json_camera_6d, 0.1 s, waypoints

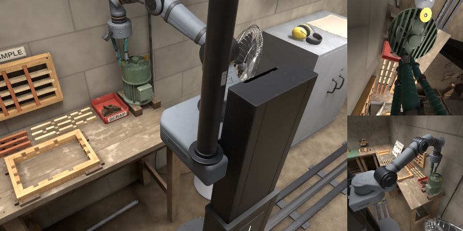R -230 -248 1331, 0 77 64, 99 -9 12, 24. Base. Camera 915, 1 -77 -64
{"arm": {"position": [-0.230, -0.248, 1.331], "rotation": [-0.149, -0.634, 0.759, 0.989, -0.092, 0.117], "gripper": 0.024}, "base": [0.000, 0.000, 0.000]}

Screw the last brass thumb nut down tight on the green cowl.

{"arm": {"position": [-0.231, -0.248, 1.331], "rotation": [0.354, -0.599, 0.718, 0.935, 0.234, -0.266], "gripper": 0.019}, "base": [0.000, 0.000, 0.000]}
